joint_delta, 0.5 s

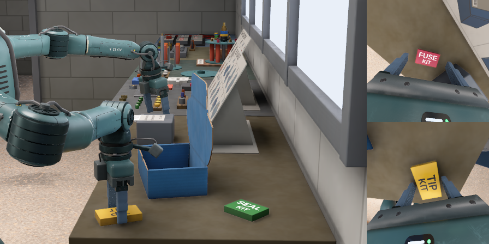R joints 72 59 -87 122 -104 85 -124, 366 -224 817, -1 0 -100, 15 -99 0, 67. L joints 88 53 -98 50 -88 73 -161, 580 521 863, 16 7 -98, 38 -92 0, 95. Torso joints 339. Base. Camera 253 -1442 1305, 20 95 -23, 98 -21 0

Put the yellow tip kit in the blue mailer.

R499500500500499499500496 B500500500
